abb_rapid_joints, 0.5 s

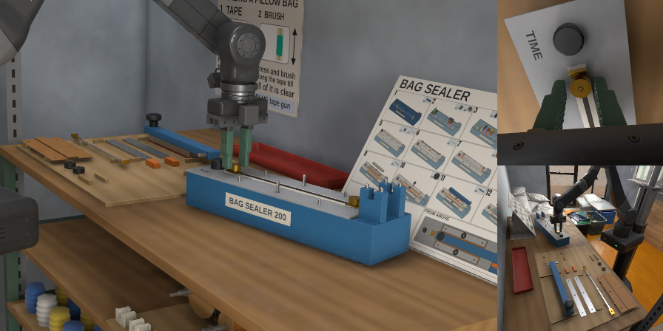R joints 22 45 83 0 52 78, 518 -257 98, 0 0 -100, 98 -18 -1, 28. Torso joints 523. Base. Camera -607 -1275 461, 73 64 -24, 67 -75 4
MoveAbsJ [22.1,44.8,83.1,0.1,52.3,78.3], vmax, fine, tool0;
g_MoveTo 28.4;
Set_torso [522.7];
Set_base [0.0,0.0,0.0];

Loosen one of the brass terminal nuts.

MoveAbsJ [22.1,44.8,83.2,0.0,52.1,142.4], vmax, fine, tool0;
Set_base [0.1,0.0,0.0];
